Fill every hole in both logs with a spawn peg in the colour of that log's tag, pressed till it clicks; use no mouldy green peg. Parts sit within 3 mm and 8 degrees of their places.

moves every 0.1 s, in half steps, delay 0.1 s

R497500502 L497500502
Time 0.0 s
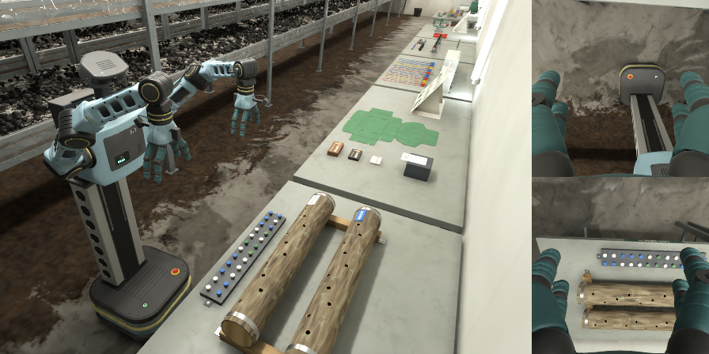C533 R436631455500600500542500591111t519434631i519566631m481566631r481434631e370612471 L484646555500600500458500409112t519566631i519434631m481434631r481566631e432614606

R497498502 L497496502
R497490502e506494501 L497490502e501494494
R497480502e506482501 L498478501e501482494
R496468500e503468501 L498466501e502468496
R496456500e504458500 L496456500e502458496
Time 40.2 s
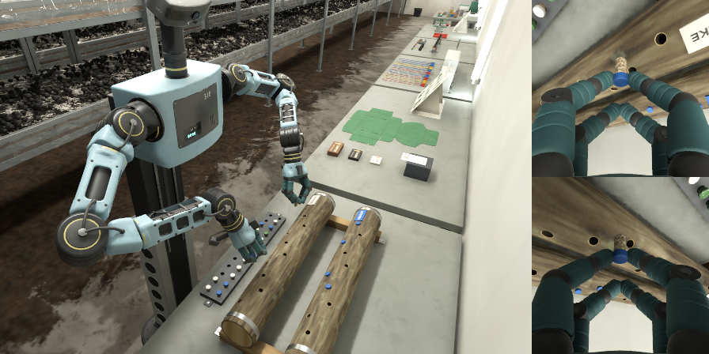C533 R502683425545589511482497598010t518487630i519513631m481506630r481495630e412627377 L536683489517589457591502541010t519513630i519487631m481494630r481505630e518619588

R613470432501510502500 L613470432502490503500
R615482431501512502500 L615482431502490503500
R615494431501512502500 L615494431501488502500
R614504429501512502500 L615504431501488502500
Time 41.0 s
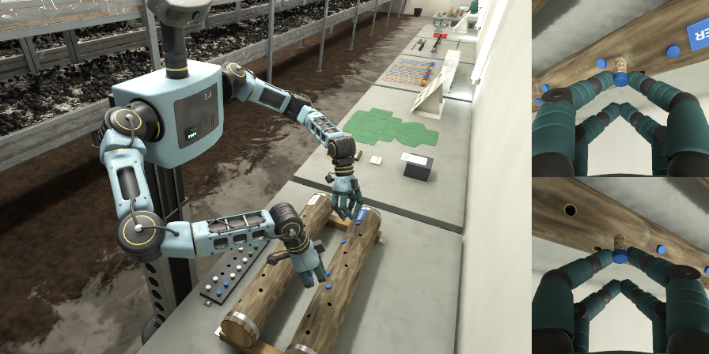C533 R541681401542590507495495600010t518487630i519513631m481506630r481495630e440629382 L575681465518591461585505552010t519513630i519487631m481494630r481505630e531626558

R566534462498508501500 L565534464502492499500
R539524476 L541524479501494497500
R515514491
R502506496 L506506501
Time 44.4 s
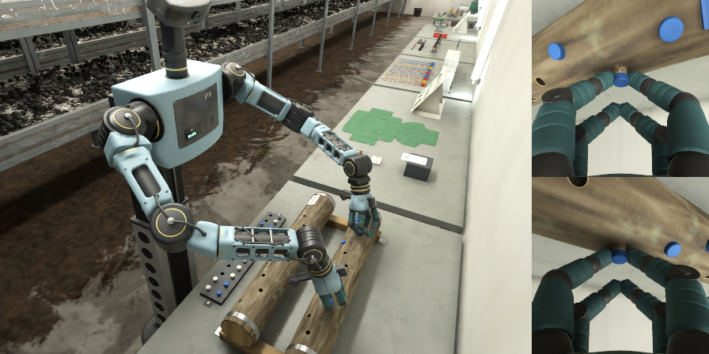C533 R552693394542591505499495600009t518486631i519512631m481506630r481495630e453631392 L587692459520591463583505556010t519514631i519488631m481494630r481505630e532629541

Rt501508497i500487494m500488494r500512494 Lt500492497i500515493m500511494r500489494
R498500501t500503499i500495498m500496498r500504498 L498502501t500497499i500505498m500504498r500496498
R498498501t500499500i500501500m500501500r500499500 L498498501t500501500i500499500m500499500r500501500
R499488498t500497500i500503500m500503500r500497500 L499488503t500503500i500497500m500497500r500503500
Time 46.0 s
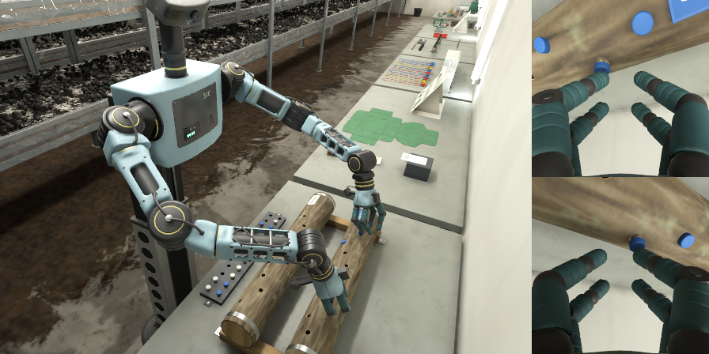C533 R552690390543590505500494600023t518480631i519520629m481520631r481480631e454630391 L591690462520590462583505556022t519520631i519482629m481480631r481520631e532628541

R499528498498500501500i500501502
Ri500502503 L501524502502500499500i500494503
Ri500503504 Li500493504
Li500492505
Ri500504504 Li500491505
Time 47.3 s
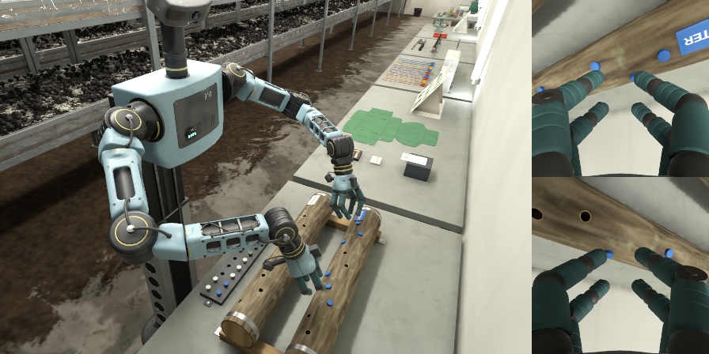C533 R534680400544589506494497600025t518480631i519521632m481520631r481480631e437629381 L571680471520590460586503551027t519520631i519477632m481480631r481520631e531626561

R379498563501486497500i500499499 L372498549499514498500i500502499
R376508565499486498500 L368508549499514498500
R374522566499486498500 L365520548497512499500
R376534565499486498500 L367532547497512499500
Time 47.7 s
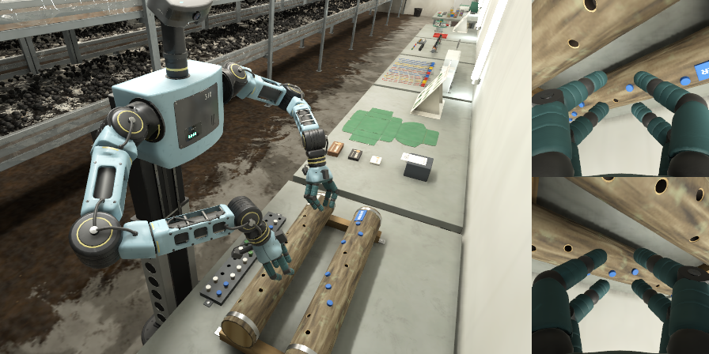C533 R514680410546589508487498599024t518480631i519520631m481520631r481480631e420626376 L550680479519589458590502544025t519520631i519480631m481480631r481520631e525623575

R382550564501488497500 L375548545497512499500
R390564559501488497500 L382564540497514499500
R399578553501488497500 L393578536496514498500
R407590548501486497500 L401590533498512497500
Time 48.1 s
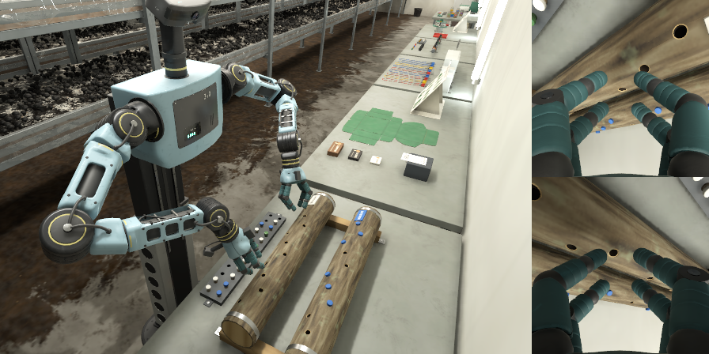C533 R495688420547588511480499598024t518480631i519520631m481520631r481480631e407624375 L530689486517588455593502538025t519520631i519480631m481480631r481520631e519623584

R416600543501486497500 L410600530498512497500
R424608540498488497500 L419608529498512497500
R442600531499490498500 L438598525497510499500
R463578520499494498500 L461576517
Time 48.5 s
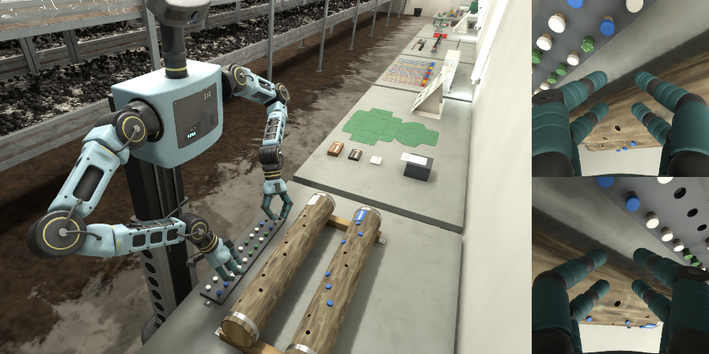C533 R482705427548587514473500596024t518480631i519520631m481520631r481480631e399626378 L515705491516587453595500532025t519520631i519480631m481480631r481520631e513628587

R484554508 L482554509500504500500
R495538503 L495540503
R498530501 L498530501
R498526501 L498526501
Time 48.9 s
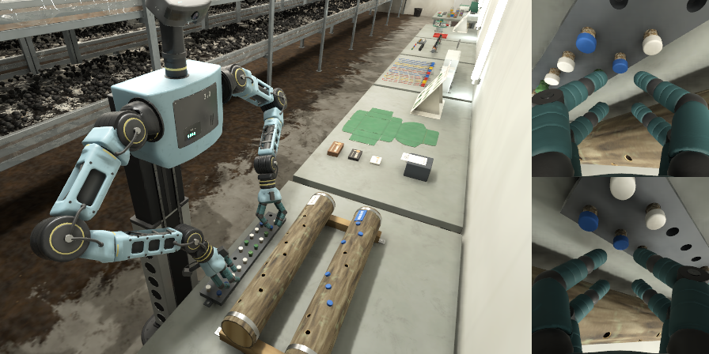C533 R479715429548586515471500596024t518480631i519520631m481520631r481480631e398630381 L512715492515587452596500529025t519520631i519480631m481480631r481520631e511632586

R498520501 L498520501
R498512501
hold
hold
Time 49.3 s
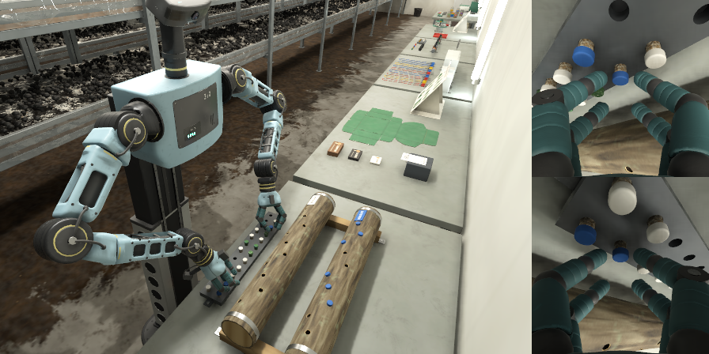C533 R479718429548587515471500596024t518480631i519520631m481520631r481480631e399632382 L512718492514587452596500529025t519520631i519480631m481480631r481520631e510634585

hold
R498498501t500505500i500495500m500496500r500504500 Lt500495500i500505500m500505500r500496500
hold
Rt500505500i500495500m500496500r500504500 Lt500495500i500505500m500505500r500496500
Rt500505500i500495500m500496500r500504500 Lt500495500i500505500m500505500r500496500
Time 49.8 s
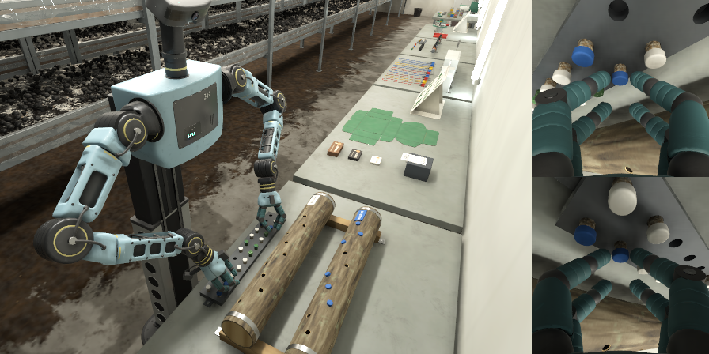C533 R479718429548587515471500596016t518484631i519516631m481517631r481483631e399632382 L512718492514587452596500529016t519516631i519483631m481483631r481517631e510634585

Rt500505500i500495500m500496500r500504500 Lt500495500i500505500m500505500r500496500
Rt501500500i500500499m500496500r500504500 Lt500499500i500501500m500505500r500496500
Ri500500499m500496500r500504500 Lt500501499m500505500r500496500
Rm500496500r500504500 Lm500505500r500496500
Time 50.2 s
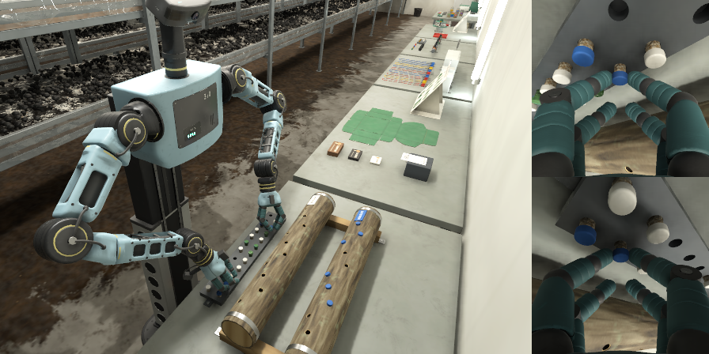C533 R479718429548587515471500596013t519486631i519515631m481513631r481488631e399632382 L512718492514587452596500529013t519514631i519485632m481489631r481513631e510634585

Rm500496500r500504500 L498500501m500505500r500496500
Ri500501500m500496500r500504500 Lm500505500r500496500
Rm500496500r500504500 Lt500501500r500496500
Rm500496500r500504500 Lr500496500
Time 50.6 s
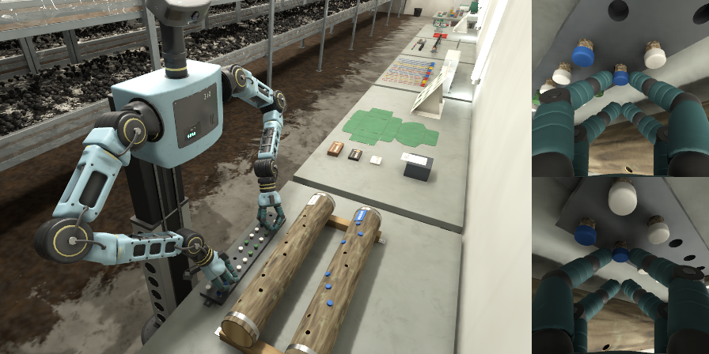C533 R479718429548587515471500596014t519485631i519516631m481508631r481492631e399632382 L512718492514587452596500529014t519515631i519485632m481494631r481509631e510634585

Rt500502499i500497499m500498499r500502499 Lt500499500i500504499m500503499r500498499
Rt500506498i500491497m500493496r500507496 Lt500495498i500510496m500509495r500493496
Rt500509497i500486495m500488494r500512494 Lt500491497i500514494m500514493r500488494
Rt500509497m500488494r500512494 Lt500491497i500514494m500514493r500487494
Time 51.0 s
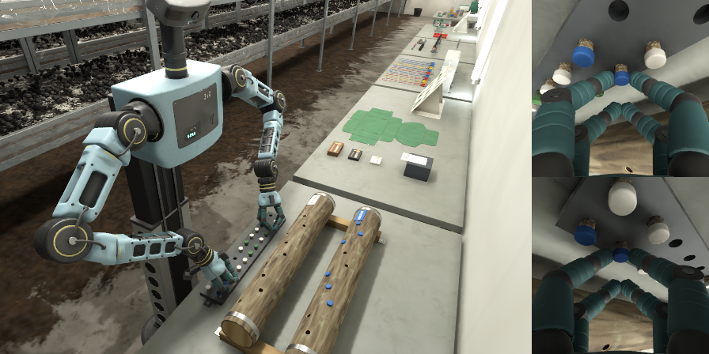C533 R479718429548587515471500596011t519487631i519514630m481506630r481494630e399632382 L512718492514587452596500529011t519515630i519487631m481495631r481507631e510634585

Ri500487495 L498498501
R498492501 L498492501
R498482501 L498484501
R498462501 L498464501
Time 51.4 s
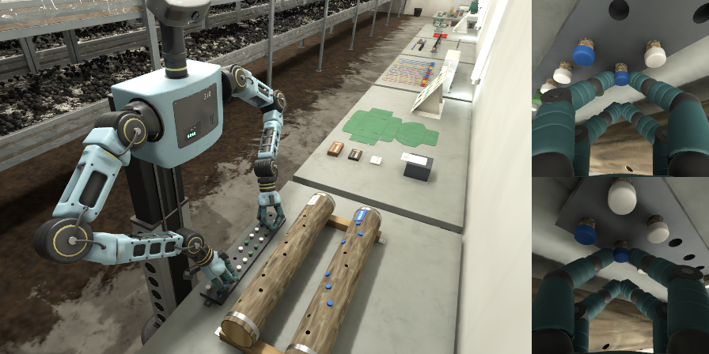C533 R479718429548587515471500596010t519488630i519514630m481506630r481494630e399632382 L512718492514587452596500529010t519514630i519488631m481496631r481507631e510634585

R502442499499498498500 L502442499
R514420492493494493500 L515416486498500497500
R527408483488488484500 L530400472496500493500
R538402474483484480500 L544394456494500490500
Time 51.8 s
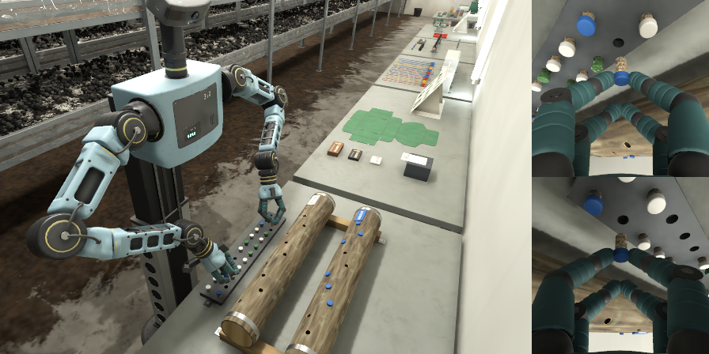C533 R480708428550586514469503595010t519488630i519514630m481506630r481494630e398628379 L513707491515586452596499529010t519514630i519488631m481496631r481507631e511630587

R545402467481484477500 L551394445493500488500
R551406461480484475500 L556402435494500487500
R557414455480482475500 L559410428494500487500
R567426449480482475500 L566424421493500488500
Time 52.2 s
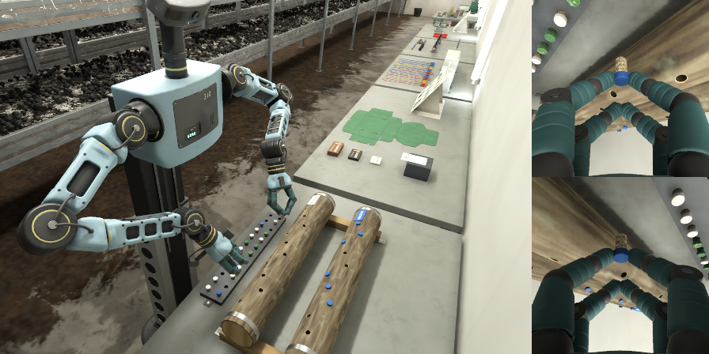C533 R488691422559580510462517591010t519488630i519514630m481506630r481494630e397621376 L522690482521583449595494529010t519514630i519488631m481496631r481507631e516628585

R573440443480482475500 L573436417493500488500e540510435
R581460438480482475500 L580452413493500488500
R587478435480482475500 L585466410492500486500
R589500435480482475500 L590484409492500486500
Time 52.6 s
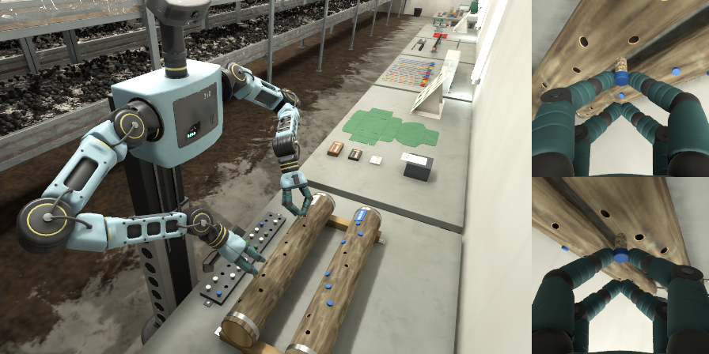C533 R501682412569572508455533583010t519488630i519514630m481506630r481494630e399617375 L535680467526580446595489530010t519514630i519488631m481496631r481507631e522629575

R590514437479482473500 L592500410493500485500
R587530439479484473500 L594516413494500487500
R585540443477484474500 L594528420494498487500
R579546449479484478500 L589538431493498488500
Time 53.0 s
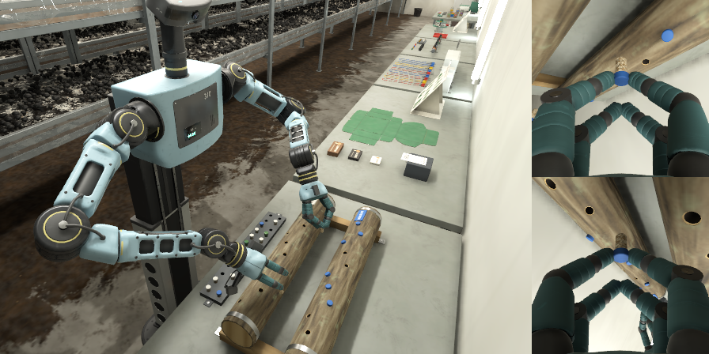C533 R517684401578562508453549573010t519488630i519514630m481506630r481494630e405621375 L551680452531576443594483530010t519514630i519488631m481496631r481507631e527633561

R570546457482486478500 L580542443493498488500
R552536470486490485500 L558536461494500490500
R532524483491494489500 L538524479
R515512493 L518512491
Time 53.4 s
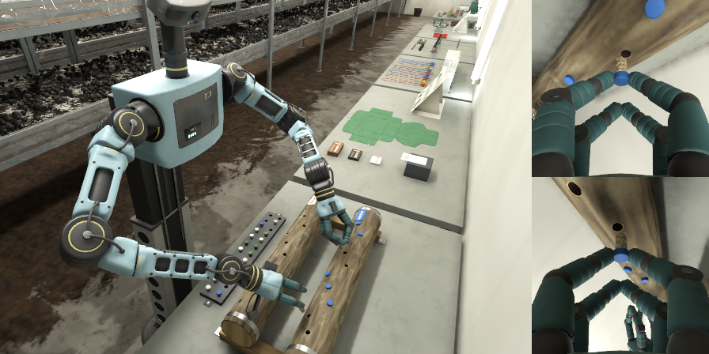C533 R528691394584554508454561564010t519488630i519514630m481506630r481494630e413628377 L564686442536572441593479531010t519514630i519488631m481496631r481507631e528635549

hold
hold
hold
hold
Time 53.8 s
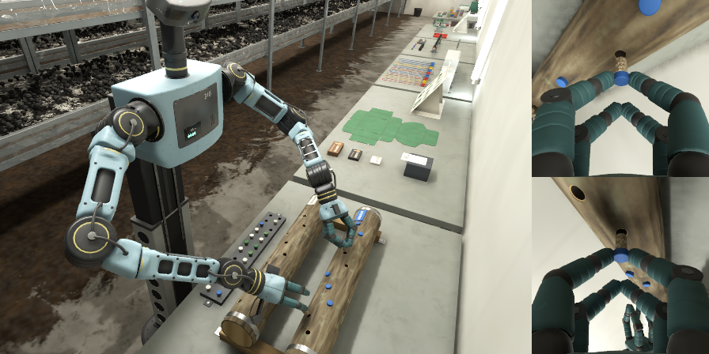C533 R529692393585553508455563563010t519488630i519514630m481506630r481494630e415630378 L566687441537571440593478531010t519514630i519488631m481496631r481507631e528636547

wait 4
R502500503 L497502502
R505502504 L498508501
R508506502 L499512498
R507508500 L500512500
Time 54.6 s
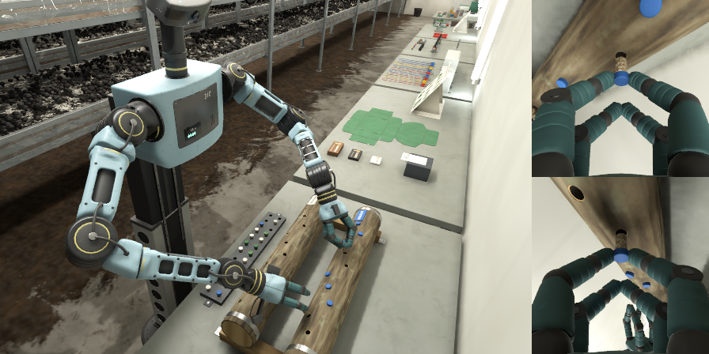C533 R530693393585553508455563563010t519488630i519514630m481506630r481494630e415630378 L566688441537572441593478531010t519514630i519488631m481496631r481507631e527636547

L500508500
hold
hold
hold
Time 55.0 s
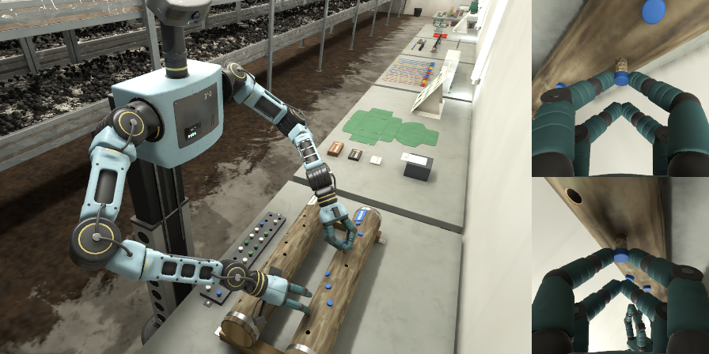C533 R531694393584553508455563563010t519488630i519514630m481506630r481494630e416631378 L566690440537572441593478531010t519514630i519488631m481496631r481507631e527636546

R502502499t500509496i500485494m500487493r500513493 L500502500t500491496i500514494m500515492r500486493
R506506499t500510495i500484493m500485492r500515492 L502508499t500490496i500516493m500516491r500484492
R510510496 L502514499
R510512496i500483493 L502516499t500490496
Rt499510496
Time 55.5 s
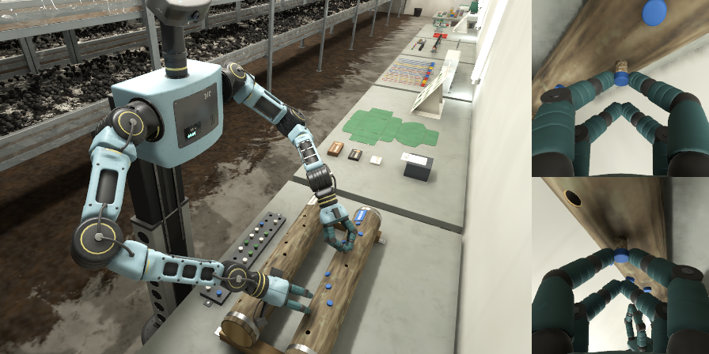C533 R532695393585553508455563563009t519488630i519514630m481506630r481495630e418631379 L566691440537571440593478531010t518514630i519488631m481496631r481507630e527637546

hold
R503504498
hold
hold
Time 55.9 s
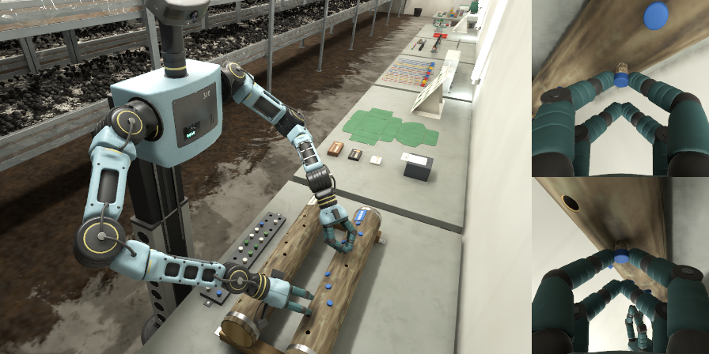C533 R533696392585553508455563563009t518488630i519514630m481506630r481495630e419631379 L566692440537571441593478531009t518514630i519488631m481496631r481507630e527637545

hold
R499498503t500505499i500491497m500492497r500508497 Lt500495498i500509497m500508496r500492496
R498496504t500500499i500499500m500501500r500501500 L499498503t499500500i500499500m500499500r500499500
R492490505t500498500i500502500m500502500r500498500 L499488506t500502500i500498500m500498500r500502500
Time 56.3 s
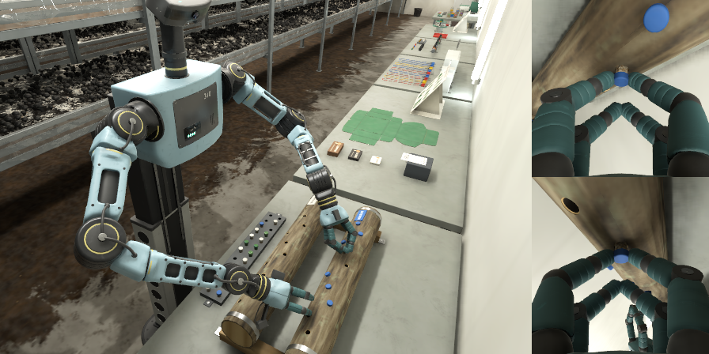C533 R533696392584553508455563563010t518488630i519514630m481506630r481495630e419631379 L566692440537572441593478531010t518514630i519488631m481496631r481507630e527637545

R488482507t500496500i500504500m500504500r500496500 L498476508t500504500i500496500m500496500r500504500
R487474506t500493501i500507500m500511500r500488500 L504470510t501507501i500494500m500489500r500511500
R490470499i500507500r500488500 L508470514t500505501i500493500m500487500r500511500
R500474493t500497500i500502500m500509500 L517478513t500501501i500496500
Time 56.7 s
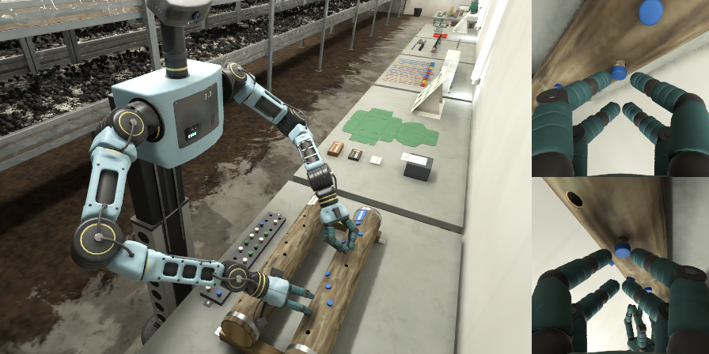C533 R532694393584553508455563563019t518483630i519518631m481511630r481490631e417630378 L567689441537572441593478531019t518518630i519483631m481491631r481512631e527636547

R509480488t500499500r500495500 L521490511i500499500m500494500
R513494487 L519502505t500499500
R513504490 L513512502
R513512494 L507518500t500501500
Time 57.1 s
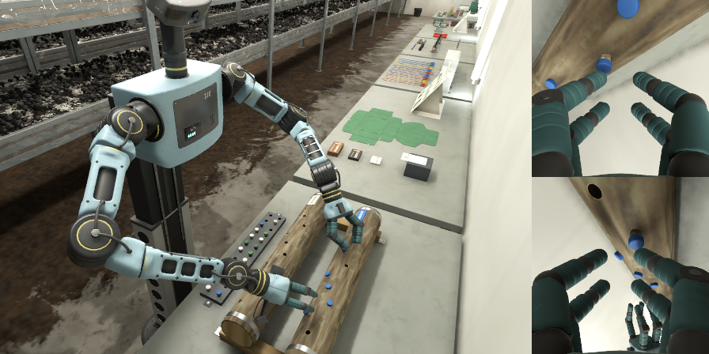C533 R532690391585553508455563563024t518480631i519521631m481520630r481480631e418627377 L570687442537572441593478531024t518520631i519479631m481480631r481520631e528634547

R514516492m500500501 L506524501
R520522490i500499501 L511532498
R523524488 L512538497i500498501
R521522489 L513536499
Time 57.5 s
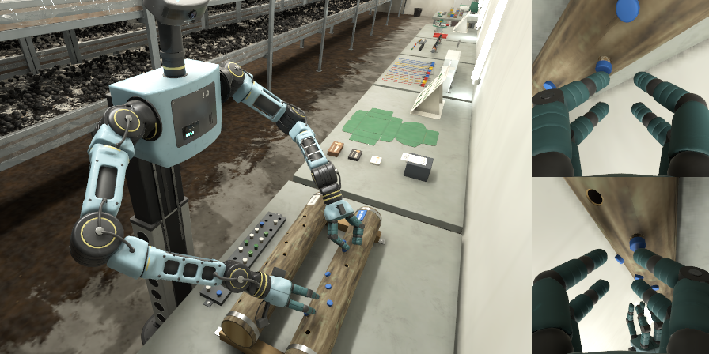C533 R533692390585553508455563563024t518480631i519520630m481520631r481480631e420628377 L570689442537571440593479531022t518520631i519482630m481480631r481520631e528635546

L513530499i500495503
Ri500501502
Li500493503
Ri500502503 Li500492504
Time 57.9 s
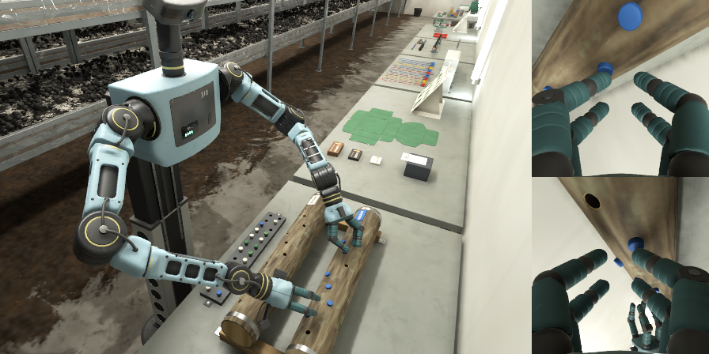C533 R534693390584553509454562564022t518480631i519519630m481520631r481480631e422628377 L570690442536571440593479531020t518520631i519484629m481480631r481520631e528635545

Li500491504
R503502501498500501500i500503503 L499504506
R476480518502502503500 L477476516503500501500i500490504
R448460542507506507500 L448452534505500504500i500489504
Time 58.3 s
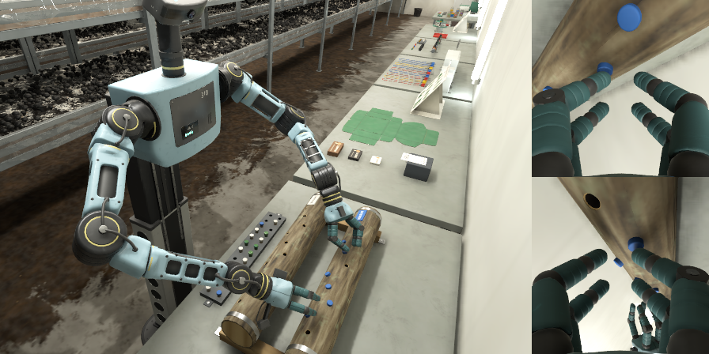C533 R534692390584554508454562564022t518480631i519519631m481520631r481480631e422627377 L570690442536571440593479531022t518520631i519482630m481480631r481520631e528635545

R425442565512510511500 L421436554504500507500i500494502
R410438586515514517500i500500499 L399438577505500508500i500502499
R410444598517516520500i500499499 L394452591505500508500i500505498
R421460603519516523500i500499499 L401470594506500510500i500505498
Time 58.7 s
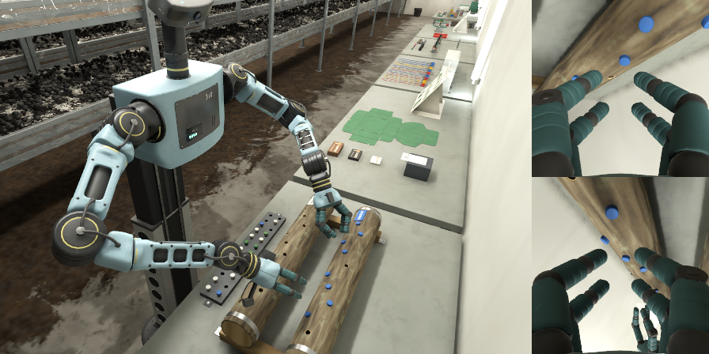C533 R522684400580560507454554571025t518480631i519521632m481520631r481480631e411624375 L558681451534574442593481531029t518520631i519476633m481480631r481520631e528633556

R432476606519516523500 L411486595506500513500
R437490607520516525500 L415500595507500515500
R439504611522516524500 L416510599506500513500
R440516612521516522500 L415524602507500512500
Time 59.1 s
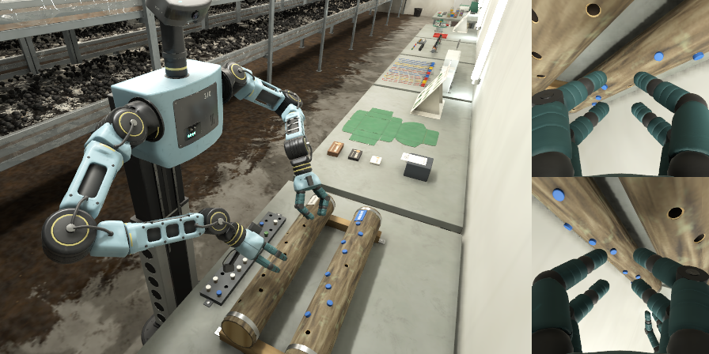C533 R511681417572569507455539580024t518480631i519520632m481520631r481480631e407624375 L543679467529578445594487530025t518520631i519479631m481480631r481520631e524629571

R441532614521516522500 L416538604507500512500
R447546608519518523500 L422552598507502512500
R454562601519518523500 L430568593506502513500
R461574593519516523500 L438580586506500513500
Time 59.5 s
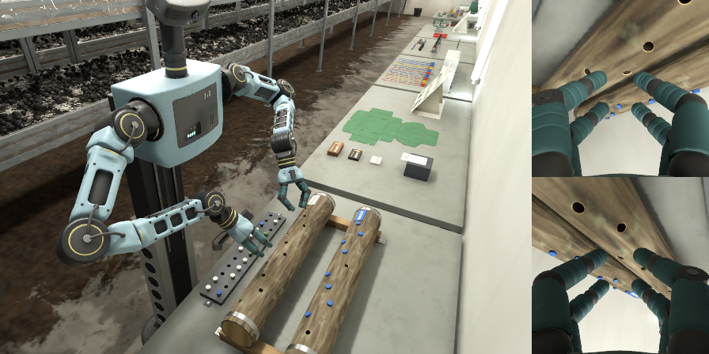C533 R501686436563577509460523588024t518480631i519520632m481520631r481480631e410632379 L530686483524582448595491530025t518520631i519479631m481480631r481520631e518624585

R465586583519516523500 L444590580507500512500
R464594574519516523500 L447598570507500512500
R461602562519516523500 L448606560507500512500
R466594544517514520500 L456598544506500510500
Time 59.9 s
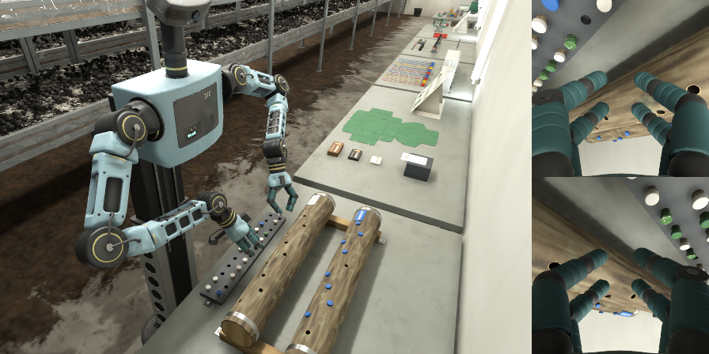C533 R496701450553584512466508594024t518480631i519520632m481520631r481480631e413643388 L521701496518585450595497530025t518520631i519479631m481480631r481520631e512621592

R477574524 L471576525
R489550509 L487552510
R495536503 L495538503
R497530499 L498530501
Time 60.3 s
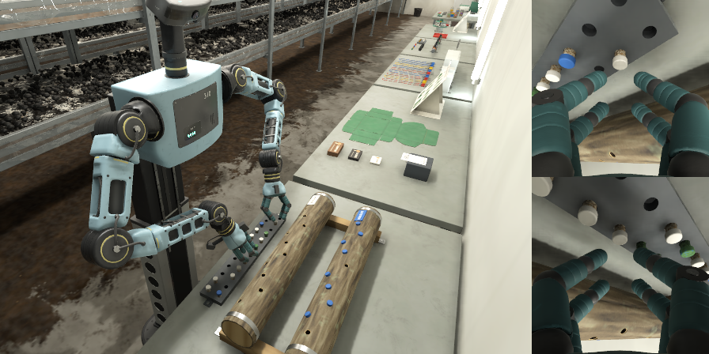C533 R492714454548586515471500596024t518480631i519520632m481520631r481480631e413649393 L517714501515587452596500530025t518520631i519479631m481480631r481520631e510625592

R497526499 L498526501
R497520499 L497520499
R498512501
hold
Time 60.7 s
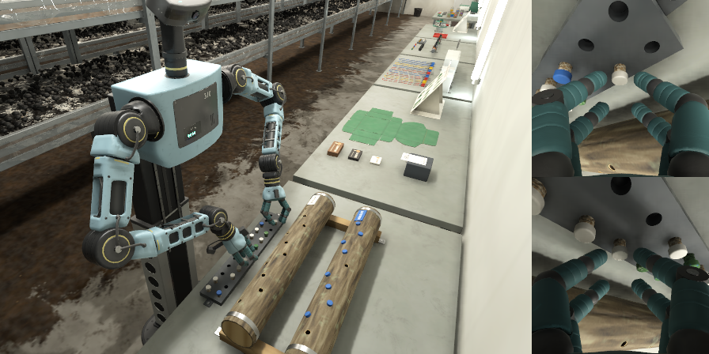C533 R492718454548587515471500596024t518480631i519520632m481520631r481480631e413650394 L516718501515587452596500530025t518520631i519479631m481480631r481520631e509628591

hold
hold
L498498501
hold
R497498499
R496498498
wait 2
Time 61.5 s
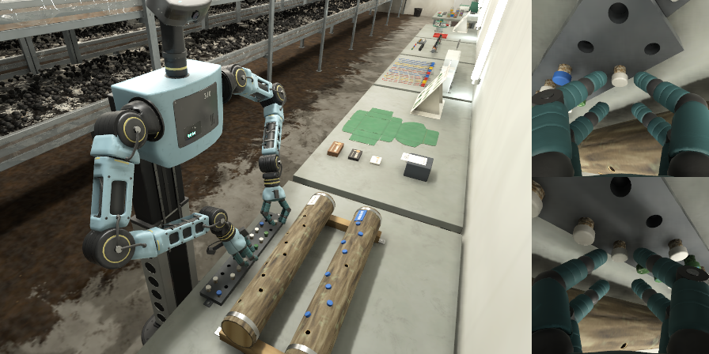C533 R492718454548587515471500596024t518480631i519520632m481520631r481480631e413650394 L516718501515587452596500530025t518520631i519479631m481480631r481520631e509628590

hold
L499500498
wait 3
Rt500504501i500494500m500494500r500504501 Lt500495500i500505500m500505500r500496500
hold
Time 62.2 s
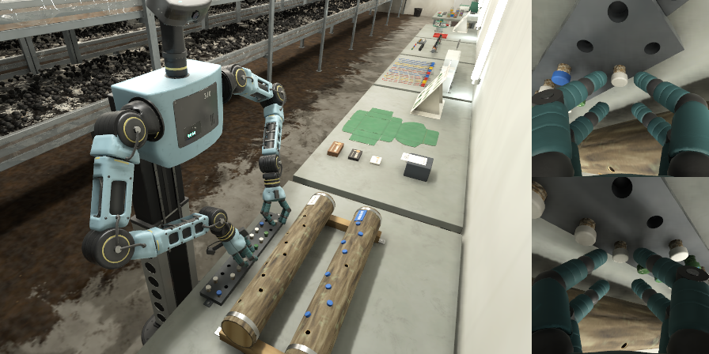C533 R492718454548587515471500596024t518480631i519520632m481520631r481480631e413650394 L517718501515587452596500530024t518520631i519479631m481480631r481520631e509628590

Rt500505500i500494499m500494499r500504500 Lt500495500i500505500m500505500r500496500
Rt500506500i500494500m500494500r500506500 Lt500495500i500505500m500505500r500496500
Rt500506500i500494500m500494500r500506500 Lt500495500i500505500m500505500r500496500
Rt501500500i500499500m500495500r500505500 Lt501500500i500501500m500505500r500496500
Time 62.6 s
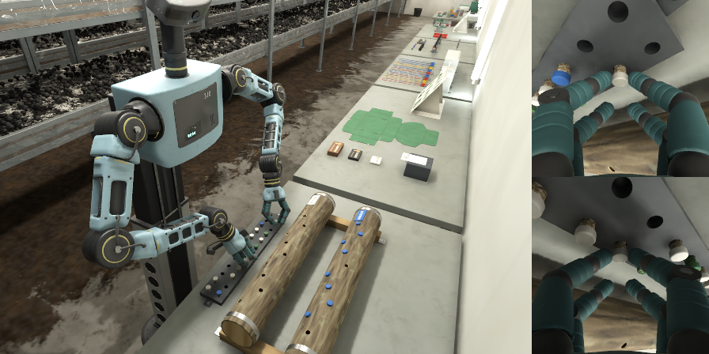C533 R492718454548587515471500596012t518486632i519514632m481512631r481486631e413650394 L517718501515587452596500530013t518514631i519485631m481486631r481515631e509628590

Ri500500499m500494500r500506500 Lt500501500m500505500r500496500
Rm500495500r500506500 Lm500505500r500496500
Rm500496500r500506500 Lm500505500r500496500
Rt500504499i500495499m500497499r500503499 Lm500505500r500496501
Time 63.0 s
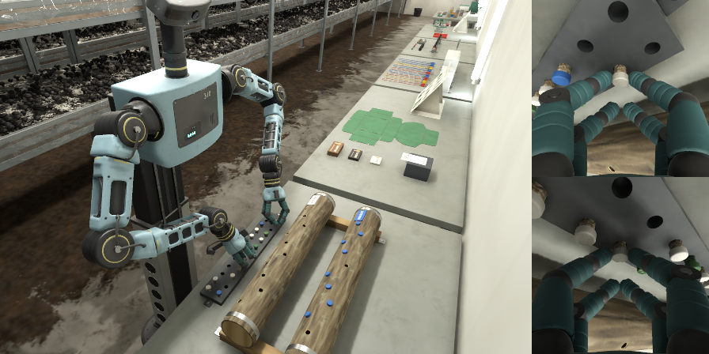C533 R492718454548587515471500596013t519485632i519515631m481506632r481492632e413650394 L517718501515587452596500530014t518515632i519485632m481492631r481510631e509628590

Rt500507498i500490497m500492496r500507496 Lr500496501
Rt500510496i500485494m500487493r500512493 Lr500495500
Rt500510496i500485493m500487493r500512493 Lt500495498i500507497m500505497r500495497
Ri500484493m500487493r500512493 Lt500492497i500512495m500511494r500491494
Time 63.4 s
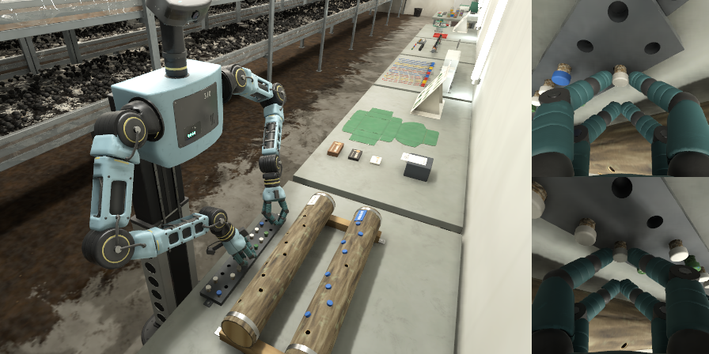C533 R492718454548587515471500596010t519487631i519513631m481505631r481494631e413650394 L517718501515587452596500530014t518515631i519485632m481494632r481508632e509628590

Rr500512494 L497498499t500490496i500515494m500514492r500487493
R498492501i500485494 L497492499
R498482501 L497482499
R497462499 L497462499
